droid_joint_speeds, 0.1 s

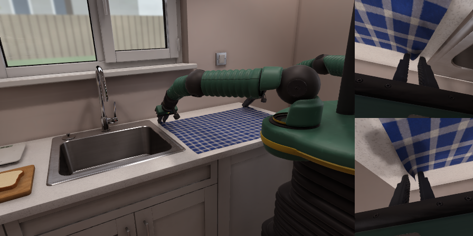R joints 34 86 58 54 -91 25 32, 815 -305 932, 71 0 -70, 0 100 0, 19. L joints 36 89 64 52 -92 27 27, 817 320 934, 72 0 -70, 0 100 0, 20. Torso joints 722. Base. Camera -354 761 1339, 87 -40 -30, -43 -90 -5

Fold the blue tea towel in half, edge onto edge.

[0.06, 0.13, 0.16, -0.26, 0.31, 0.04, -0.57, 0.82, -0.02, 0.11, 0.13, -0.27, 0.25, 0.04, -0.46, 0.82, 0.000, 0.000, 0.000, 0.00]
